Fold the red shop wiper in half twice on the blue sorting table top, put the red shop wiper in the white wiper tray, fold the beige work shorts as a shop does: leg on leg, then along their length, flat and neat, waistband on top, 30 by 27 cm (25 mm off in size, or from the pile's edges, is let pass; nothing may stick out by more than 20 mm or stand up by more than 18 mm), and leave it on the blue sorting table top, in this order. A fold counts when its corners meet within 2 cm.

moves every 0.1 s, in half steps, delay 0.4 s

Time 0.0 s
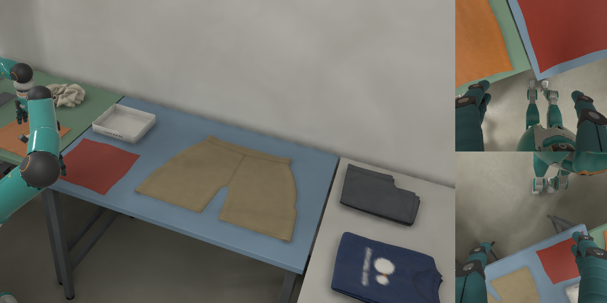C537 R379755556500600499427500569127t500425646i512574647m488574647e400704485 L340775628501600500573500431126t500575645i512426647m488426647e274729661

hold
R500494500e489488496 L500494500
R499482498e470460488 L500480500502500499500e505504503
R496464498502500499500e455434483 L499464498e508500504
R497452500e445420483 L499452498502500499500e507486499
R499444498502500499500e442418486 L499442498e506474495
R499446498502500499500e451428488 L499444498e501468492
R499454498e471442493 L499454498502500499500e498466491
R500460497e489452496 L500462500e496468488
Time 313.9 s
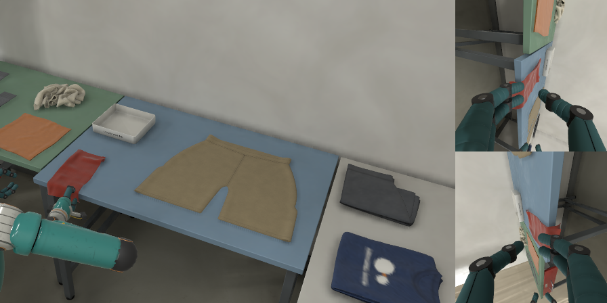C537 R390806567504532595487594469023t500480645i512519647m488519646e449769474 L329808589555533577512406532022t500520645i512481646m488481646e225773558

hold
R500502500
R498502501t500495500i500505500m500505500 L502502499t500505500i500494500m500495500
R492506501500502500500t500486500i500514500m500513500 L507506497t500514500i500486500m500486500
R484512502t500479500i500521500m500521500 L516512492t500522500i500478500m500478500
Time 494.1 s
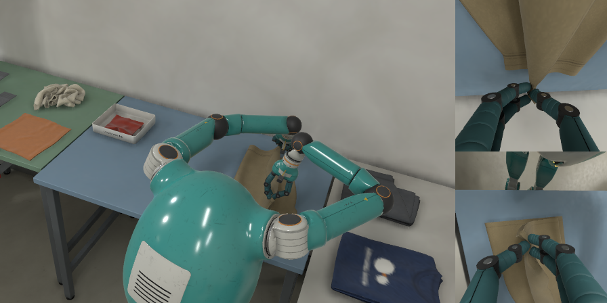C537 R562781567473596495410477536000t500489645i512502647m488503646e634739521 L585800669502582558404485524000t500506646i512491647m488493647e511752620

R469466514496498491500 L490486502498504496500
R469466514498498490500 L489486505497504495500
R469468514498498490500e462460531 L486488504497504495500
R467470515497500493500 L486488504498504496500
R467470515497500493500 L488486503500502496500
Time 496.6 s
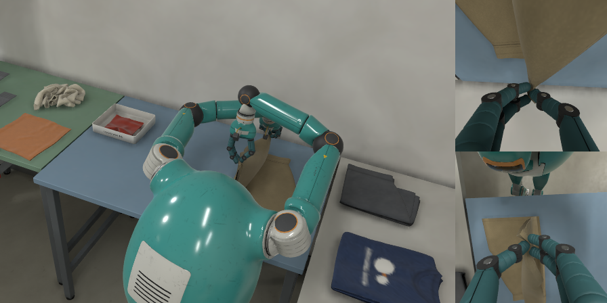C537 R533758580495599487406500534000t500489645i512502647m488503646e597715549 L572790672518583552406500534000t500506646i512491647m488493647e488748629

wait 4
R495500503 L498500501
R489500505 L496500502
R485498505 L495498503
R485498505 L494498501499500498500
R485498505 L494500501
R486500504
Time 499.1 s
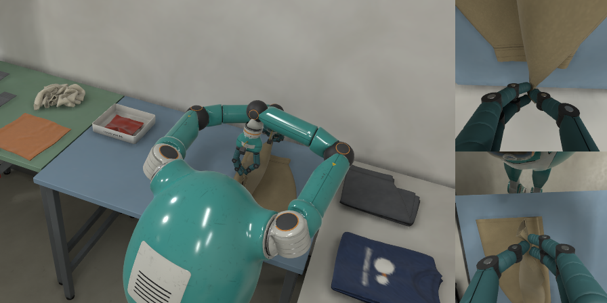C537 R539770577489599489406493534000t500489645i512502647m488503646e608724545 L576794671514583555405496531000t500506646i512491647m488493647e495750627

R522520490503502505500 L510508498502498504500
R522522490500500504500 L510508498502496504500
R522522490500500504500 L510508498
R522522490503500505500 L510508498502498504500
R522522490503500505500 L510508498502498504500
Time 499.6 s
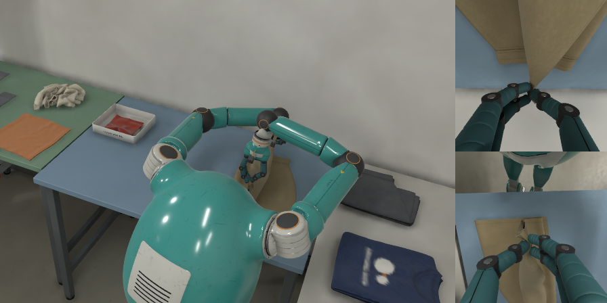C537 R546776574484598491407488535000t500489645i512502647m488503646e617729540 L579797670509582556404491528000t500506646i512491647m488493647e499751625

R522522490503502505500 L509510496502498504500
R524522489503502505500 L508510498502498504500
R522522490501500506500 L510510498502498504500
R522522490501500506500 L509508496502496504500
R523520492503500505500 L507510497
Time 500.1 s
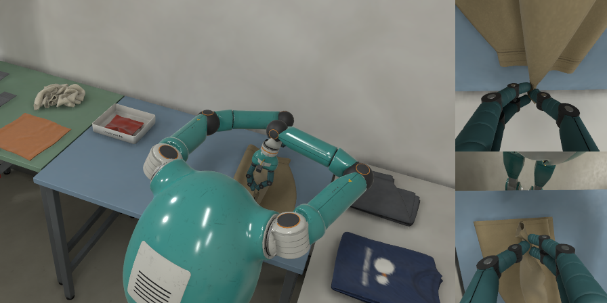C537 R551782571480598493408483535000t500489645i512502647m488503646e624735534 L581799670505582557404488526000t500506646i512491647m488493647e504752623

R520520491503502505500 L507510497501498502500
R516518492502502504500 L506510499502498504500
R516518492502500504500 L508508498502498504500
R514516493502500504500 L505506497
R513514494502500504500 L505506497501498502500
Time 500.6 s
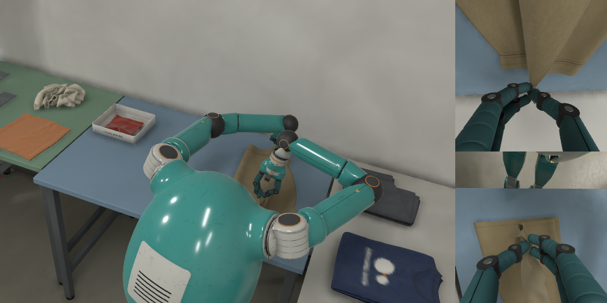C537 R557788569474596495409477536000t500489645i512502647m488503646e631741527 L583802669502581558404485523000t500506646i512491647m488493647e509753621

R511510495502500504500 L504506498
R509508496e508500485 L504504498
R507506497 L502504499501500502500
R505506497499500503500 L502502499
L502502499
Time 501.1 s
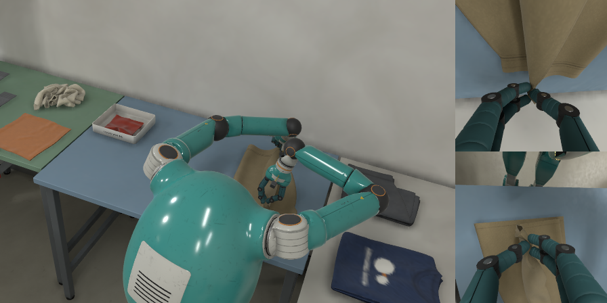C537 R561792567471596497410474536000t500489645i512502647m488503646e634744521 L585804668499581559404483522000t500506646i512491647m488493647e513754618

hold
hold
L500500500
hold
hold
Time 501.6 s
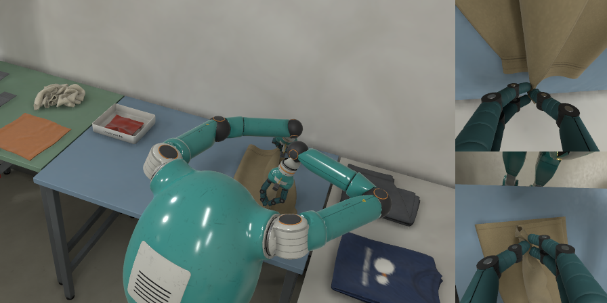C537 R562793566469595496411473536000t500489645i512502647m488503646e635745519 L586804668498581559404482522000t500506646i512491647m488493647e514754618

R498496501 L496498500
R494492501501500497500 L491494500
R489488501 L487492501499500498500
R487484500498500496500 L483490501
R483480501 L479488503498502496500
R478476501498500496500 L477486502
R477472502497500495500 L473484504498502496500
R475470503497498495500 L472480502498502496500
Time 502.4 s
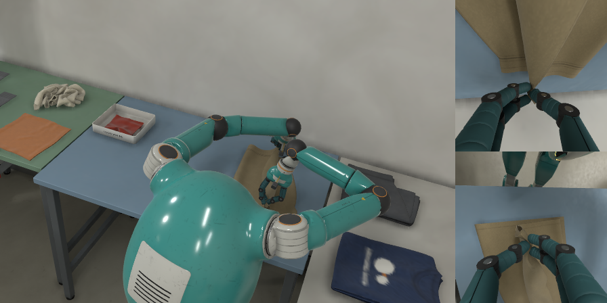C537 R560791567471596496410474536000t500489645i512502647m488503646e634743522 L583803668499581559404483522000t500506646i512491647m488493647e510753620

R470468503497498495500 L470480503498502496500
R470468503497500495500 L469480505498504496500
R469468505497500495500 L469480505498504496500
R470470507499500494500 L472480506498502496500
R468470508499500494500 L475480507498502496500e466484512
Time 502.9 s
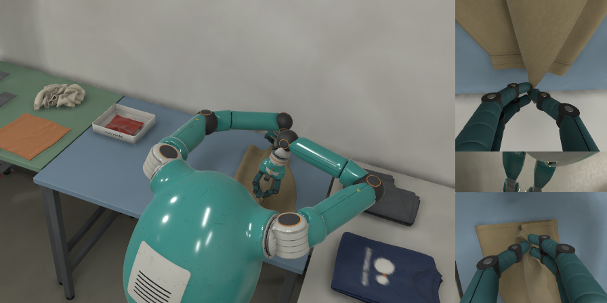C537 R553783567476597494409479535000t500489645i512502647m488503646e628737529 L576798669503582558404487524000t500506646i512491647m488493647e500752625

R468470506497498495500 L475482507496504497500
R468468508497498495500 L475480507497504495500
R469468510497500495500 L477480508497502495500
R469470510497500495500e462464522 L478482510498502496500
R468470513497500495500e461464520 L480482509498504496500
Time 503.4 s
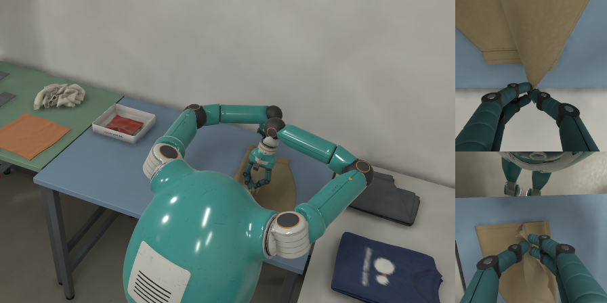C537 R545775569481598492408485535000t500489645i512502647m488503646e620730538 L568792671508582556404490528000t500506646i512491647m488493647e489748629

R467470513497498495500e459470521 L482482508497504495500
R467470513499498494500e456476523 L483482510497504495500
R467474513499500494500e456482523 L481486511498502496500
R465474514497500495500e456478519 L481484511498502496500
R465480514497500495500 L478488510498504496500
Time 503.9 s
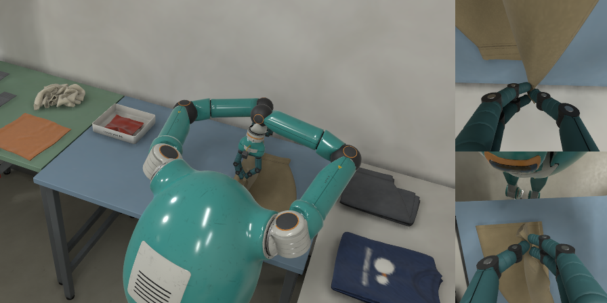C537 R536766572487599490407491535000t500489645i512502647m488503646e609721544 L563787673514583554405496531000t500506646i512491647m488493647e481746630

R465484514500500496500 L478488510499504494500
R464492513498500496500 L477498508
R464490513 L480492509499502498500
R468492511499498498500 L482496508499502498500
R471494509501498497500 L482498508
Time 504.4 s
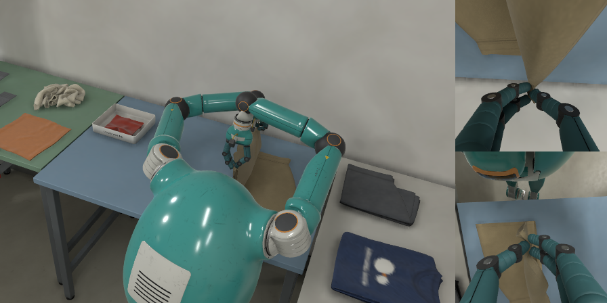C537 R527760576492599488406497535000t500489645i512502647m488503646e596716549 L557784676519583552406500534000t500506646i512491647m488493647e473745631

R475496507501500497500 L485498505499500498500
R479496508 L486496504
R483498506 L491498504499502498500
R488498503499500498500 L495500503
R495500503
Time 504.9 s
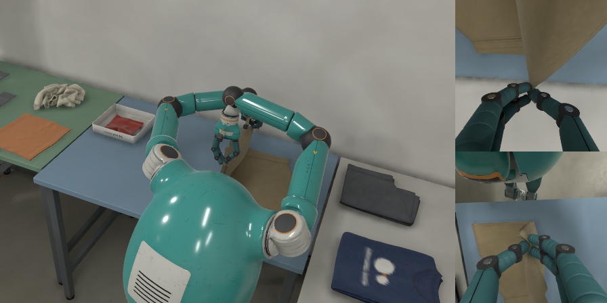C537 R518758579495599488406499534000t500489645i512502647m488503646e586714552 L552782678521583552406502535000t500506646i512491647m488493647e467744631

R498500501 L498500501
hold
hold
hold
hold
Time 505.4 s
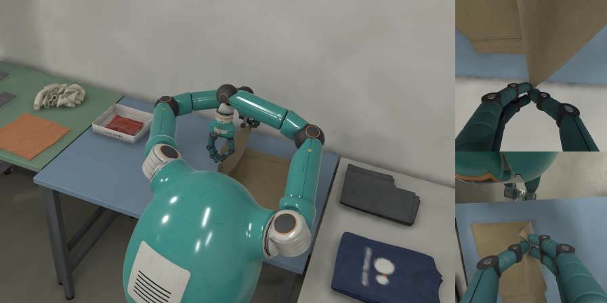C537 R516758580496599487406501534000t500489645i512502647m488503646e583713553 L550782678522583551407503535000t500506646i512491647m488493647e465744631

hold
hold
hold
hold
hold
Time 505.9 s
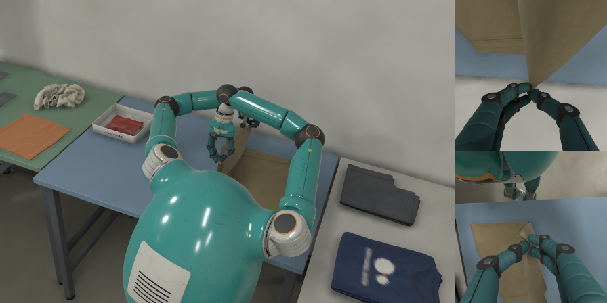C537 R515758580496599487406500534000t500489645i512502647m488503646e583713553 L550782678522583551406503535000t500506646i512491647m488493647e465744631

hold
R504500498 L502500499
R507500497 L504500500
R512500497 L508500498501498502500
R514498496 L510500498
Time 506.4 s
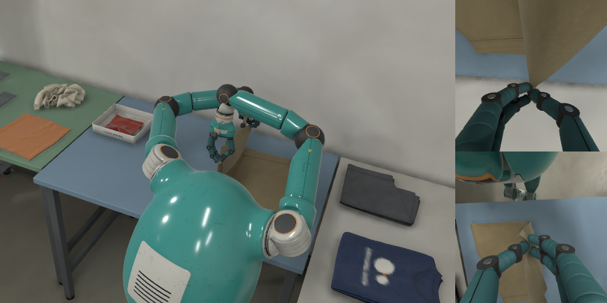C537 R516758580496599487406500534000t500489645i512502647m488503646e583713553 L550782678522583551406503535000t500506646i512491647m488493647e465744631

R515498495 L512500497501498502500
R516500492 L512500497502498504500
R520502491499498503500 L511500495
R522502490e527500492 L513502494501500502500
R522508490 L514506493501498502500
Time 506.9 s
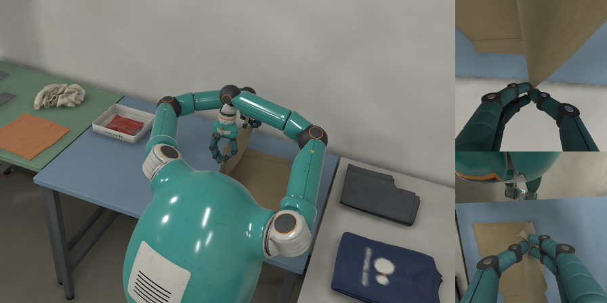C537 R519758579496599487406500534000t500489645i512502647m488503646e586714553 L552782678520583552406502534000t500506646i512491647m488493647e468744631

R522514490501500502500 L514508493501498502500
R522518490 L513510494
R521520488501502502500 L513514494501498502500
R522520490501502502500 L513514494502498504500
R522520490501500502500 L513512494
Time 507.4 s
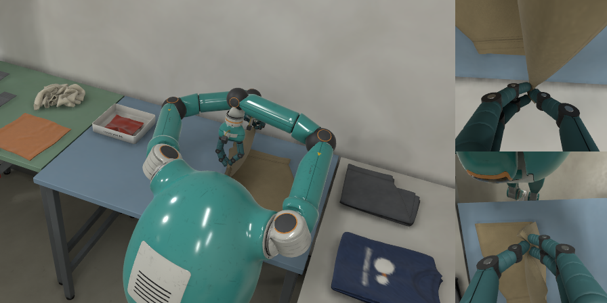C537 R524760576494599487406499533000t500489645i512502647m488503646e593715550 L556783676518583553406499533000t500506646i512491647m488493647e473745631

R522518490502500504500 L513510494501498502500
R519518489500500504500 L513512494502498504500
R519520489 L514512493
R520520491501500502500 L513512494501498502500
R520520491502500504500 L511510495501498502500
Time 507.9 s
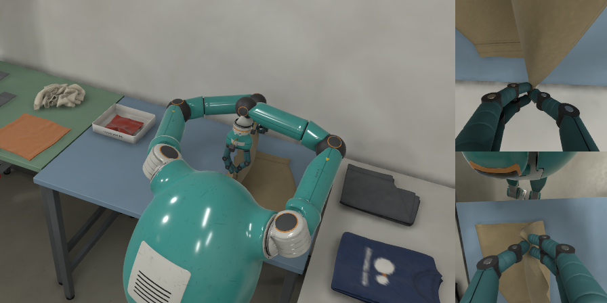C537 R531766573491599489406495534000t500489645i512502647m488503646e601719548 L560787675515583554405497531000t500506646i512491647m488493647e477747631

R522520490502502504500 L513510494502498504500
R522518490502502504500 L513512494
R523518492500500504500 L513512494501498502500
R521520492500500504500 L513512494502498504500
R520520491503500505500e528512480 L514512496502498504500
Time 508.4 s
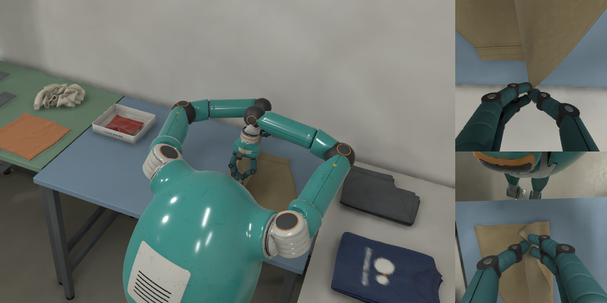C537 R537771571488599490407492535000t500489645i512502647m488503646e609724545 L563790673511583555405494530000t500506646i512491647m488493647e482748630

R520518491503500505500 L514512496502498504500
R518518492 L511510495
R517516494501502502500 L511510495501498502500
R515514495502500504500 L508510498
R513512494 L508506498501498502500
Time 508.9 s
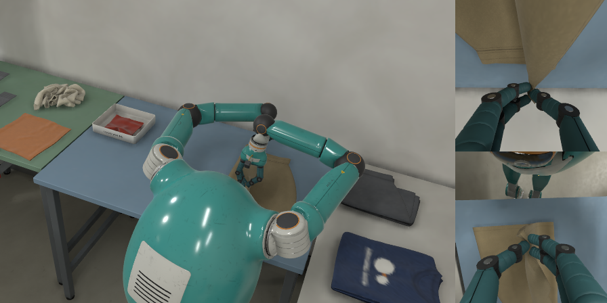C537 R542776569484598491407487534000t500489645i512502647m488503646e617729540 L566793672508583556404491528000t500506646i512491647m488493647e487750629

R509510496499500503500 L505506497
R507506497 L504504498501500502500
R505504497501502502500 L502504499
R504502498 L502502499
R502500499500500500500
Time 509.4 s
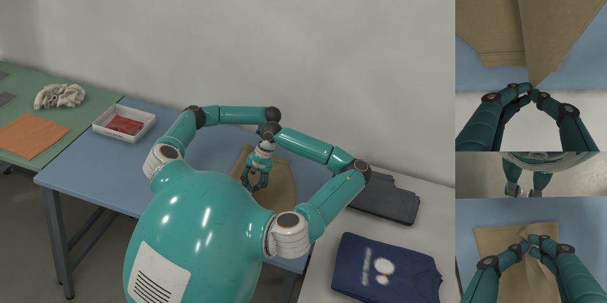C537 R545780567481598492407485535000t500489645i512502647m488503646e621732537 L569796671506582556404489526000t500506646i512491647m488493647e491751628

R500500500
hold
hold
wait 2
R503500501 L503500501
R509500500 L507500501500498500500
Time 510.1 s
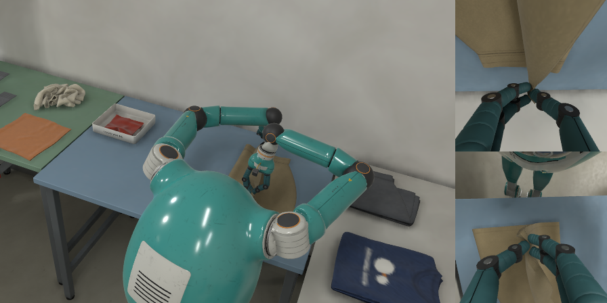C537 R546781567480598492408484535000t500489645i512502647m488503646e622733536 L569796671506582557404488526000t500506646i512491647m488493647e492751628

R515500499501500502500 L510500502
R517500499 L512500501503500501500
R520502500501500502500 L514500502503500501500
R523502498502500504500 L516500501501498502500
R523502498502502504500 L515500499501498502500
R522504496502502504500 L513500500
R521508497502500504500 L513504499501498502500
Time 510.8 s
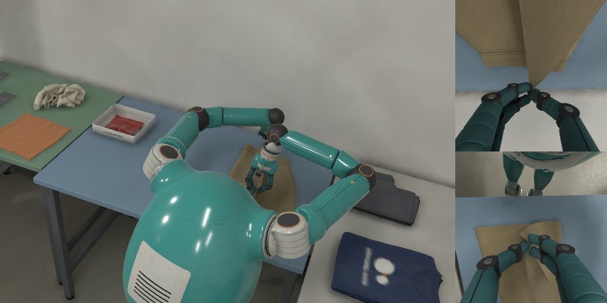C537 R550781567479598493408483535000t500489645i512502647m488503646e625734533 L572796671505582557404488525000t500506646i512491647m488493647e495751627

R520510495500500504500 L513506499502498504500
R520512495500502504500 L513508499
R520516495502500504500 L512508497501498502500
R518518496502500504500 L510510498501498502500
R517520494503500505500 L512512497502498504500
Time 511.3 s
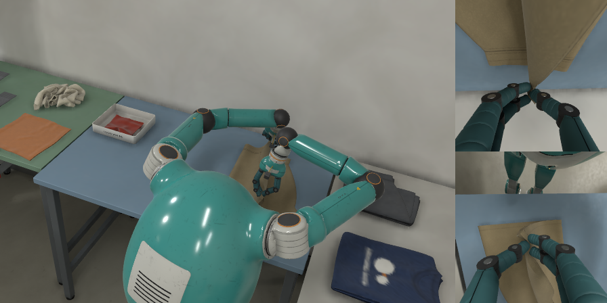C537 R556783566475597494409479536000t500489645i512502647m488503646e631737527 L575797671502582558404485523000t500506646i512491647m488493647e501751625

R517522494503502505500 L510514498
R514522493 L509514496501498502500
R513522494502500504500 L507514497
R508520494 L505512497501500502500
R506514495501500502500 L504510498
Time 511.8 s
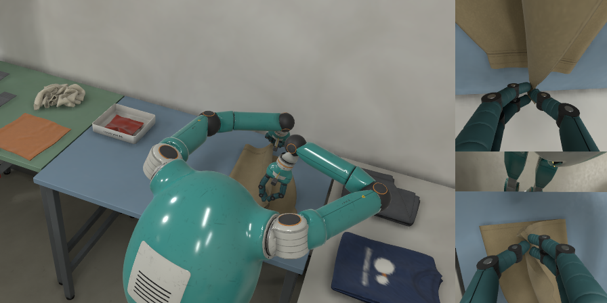C537 R561788565471596496410474536000t500489645i512502647m488503646e635742520 L578800670499581559404483522000t500506646i512491647m488493647e505753622

R505510497 L504506498
Le504494498
hold
L498500501500498500500
hold
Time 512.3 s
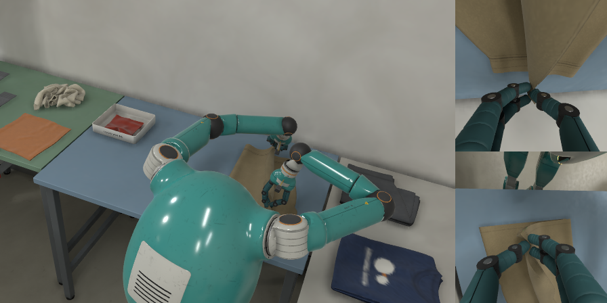C537 R563793564469595497411472536000t500489645i512503647m488503646e637745516 L580803669497581559404482521000t500506646i512491647m488493647e508754621

L500500500
hold
hold
hold
hold
hold
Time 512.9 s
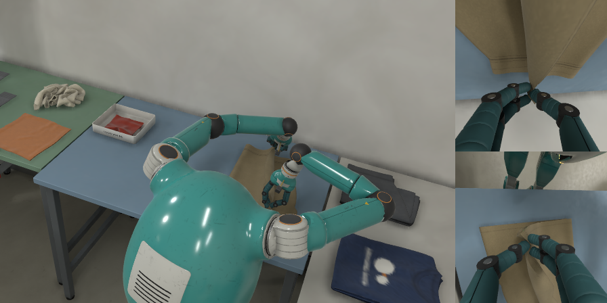C537 R563793564469595497411472536000t500489645i512503647m488503646e637745516 L580803669497581559404482520000t500506646i512491647m488493647e508753621

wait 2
R504502498499500503500 L504500498
R505502497 L508500498501500502500
R510502498501502502500 L512500497
R512504497502502504500 L514502496
R514506496503500505500 L516504497501500502500
R515508495502500504500 L518504496
R517510494500500504500 L515506495501498502500
R516512497501502506500 L512506497501498502500
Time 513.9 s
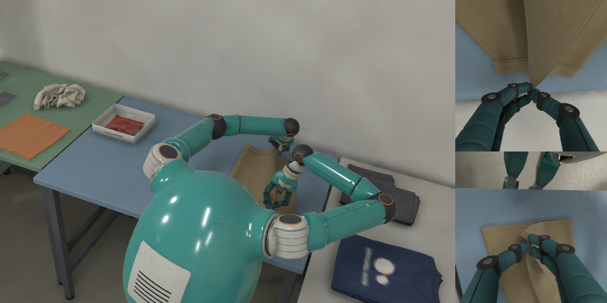C537 R565793563467594498412470536000t500489645i512503647m488503646e638746513 L582804669496581559404481520000t500506646i512491647m488493647e511753619

R515516495503502505500 L510508498504498503500
R515518495503500505500 L510508498
R515520495503500505500 L510510498501498502500
R515520495502502504500e509506476 L508510498501498502500
R515522495502502504500e507504477 L508510498502498504500
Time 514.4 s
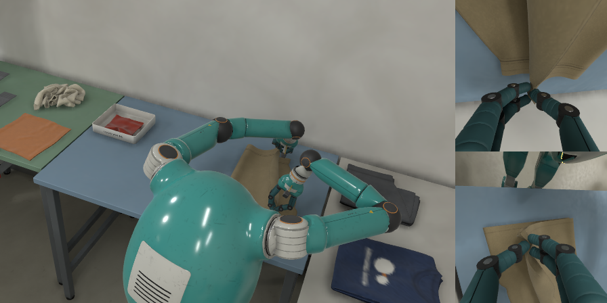C537 R569797562462592500414465537000t500489645i512503647m488503646e641749507 L586805668493580560404478519000t500506646i512491647m488493647e517754615

R515520495503500505500 L506510499
R515520495503500505500 L508508498501498502500
R514522496501500506500 L505514497502498504500
R514520496501502506500 L506510499502498504500
R514520496503502505500 L508510498
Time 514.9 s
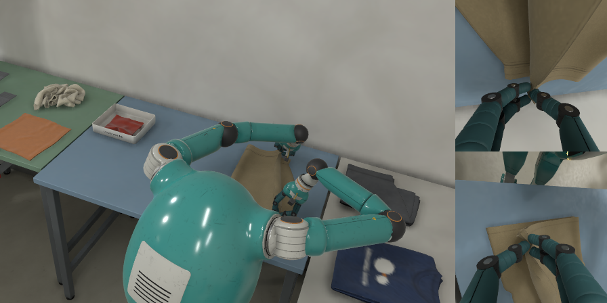C537 R574803560457590502416459536000t500489645i512503647m488503646e643751500 L588808667490579561404476516000t500506646i512491647m488493647e522755612

R512520497503500505500 L507508497501498502500
R509518496503500505500 L505508497502498504500
R509514496 L504508500
R507514497501502502500 L504506498501498502500
R506510499499502503500 L504504498
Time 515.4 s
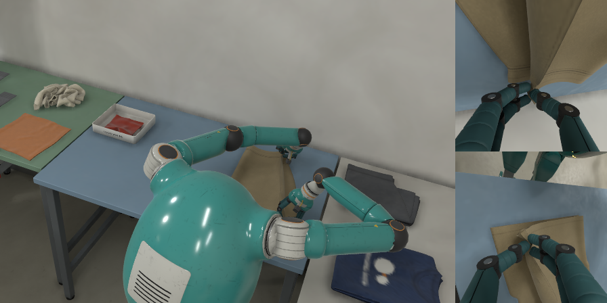C537 R577808560452588503419454536000t500489645i512503647m488503646e644755494 L590811666487578561405473515000t500506646i512491647m488493647e527757607

R504506498499500503500
R502504499
hold
L500502500
hold
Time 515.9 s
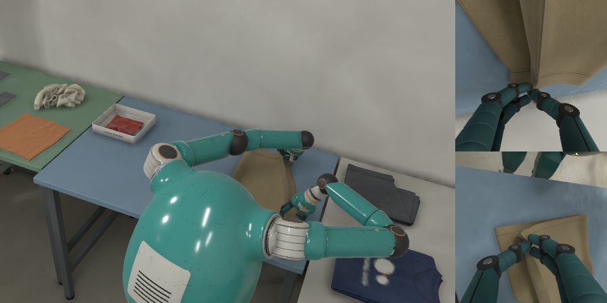C537 R578811559450586504420452536000t500489645i512503647m488503646e644757492 L590812666485578561405471513000t500506646i512491647m488493647e530757603

hold
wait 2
R501502497503500501500 L502502499
R503506496
R505510497503500501500 L504504498
R505510497504500498500 L503504501
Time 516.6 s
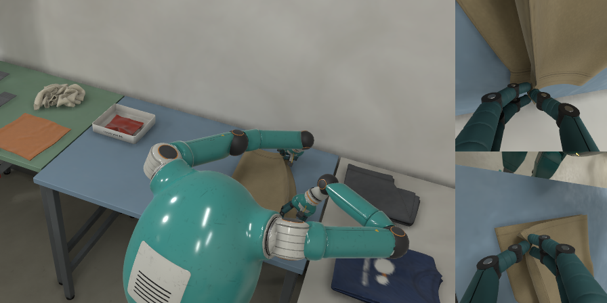C537 R579811559450586504420452536000t500489645i512503647m488503646e644757492 L590813666485578561405471513000t500506646i512491647m488493647e530757603

R505510497504500498500 L503504501
R503510496503500501500 L502504499
R503512496503500501500 L503506496
R504510498504500498500 L504508498
R503510496504500498500 L502506499
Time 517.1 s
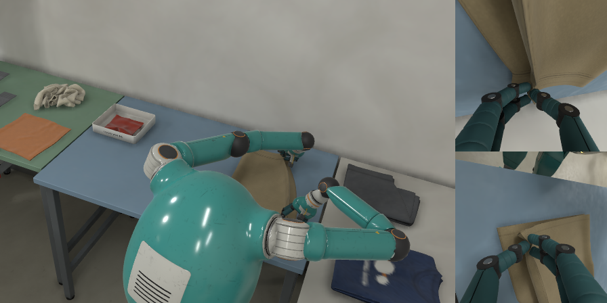C537 R580814558450586507420451535000t500489645i512503647m488503646e644758489 L591814666485578561405472513000t500506646i512491647m488493647e532758601

R501512497 L502504499
R502512499504500498500 L500506500
R502510499 L502506499
R502508499503500501500 L501506497
R500506500502500499500
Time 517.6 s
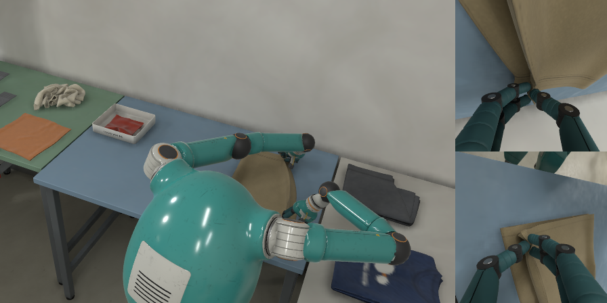C537 R580817558450586509420450533000t500489645i512503647m488503646e644759487 L592815665485578561405471513000t500506646i512491647m488493647e533758599

hold
R499500498500500500500
hold
hold
R506500499 L504498500498502501500
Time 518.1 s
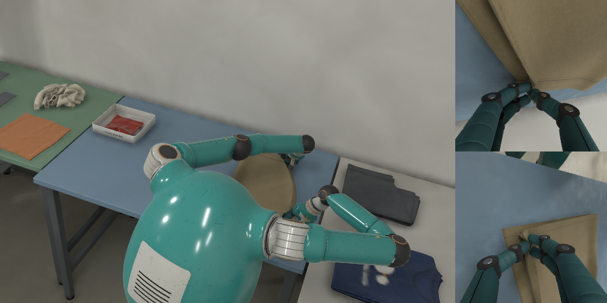C537 R581818558451586511420450532000t500489645i512503647m488503646e644760486 L592816665485578561405471513000t500506646i512491647m488493647e534759598

R510498498t500508496i500494496m500496497 L506498499t500497498i500502499m500502498
R509496496t500496499i500509499m500509500 L507496497t500509499i500493499m500492499
R507496497t500487501i500519500m500519501 L505496497499500498500t500517500i500486500m500485500
R508496498t500485501i500521500m500520500 L505496497t500519500i500484500m500484500
R506496499 L504496498t500513500i500489500
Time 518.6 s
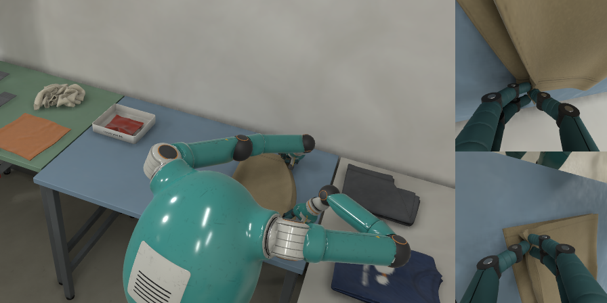C537 R581818558451586511420450532000t500489645i512503647m488504646e644760485 L592816665485578561405471514000t500506646i512491647m488493647e535759596

R506494499i500508500m500507500 L505496497i500495500
R505494497i500502500 L504496498m500498500
R506496499
R504496500
hold
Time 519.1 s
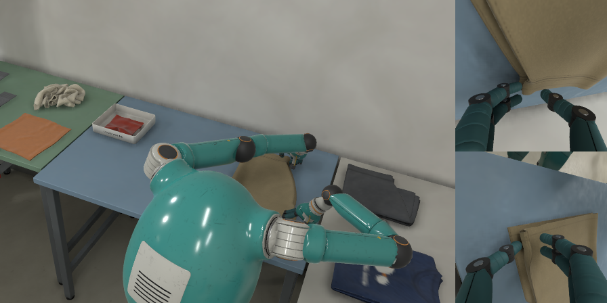C537 R583817557451586511420450532032t500475645i512524647m488524646e645759484 L594815664486578560405472514032t500525646i512476646m488476647e537758593

R502500499t500501500
hold
R500500500
R500498500t500497500i500503500m500503500 L502500499t500503500i500497500m500497500
R502488499500498496500 L503492496500504500500
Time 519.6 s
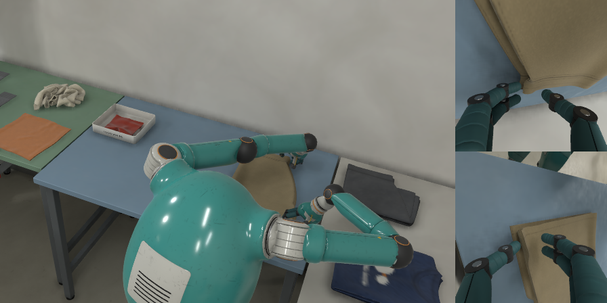C537 R584816557451586511420450532033t500474645i512524647m488525647e645758483 L594815664486578560405472514033t500525645i512476646m488476647e538757592

R504478498501496493500m500502500 L498480490498508501500
R504468500501494488500 L488470488497510499500
R504460500502494486500 L488464484497514499500
R508462503503492483500 L490466483496518500500
R510472507503488483500e501474522 L494474483495522503500
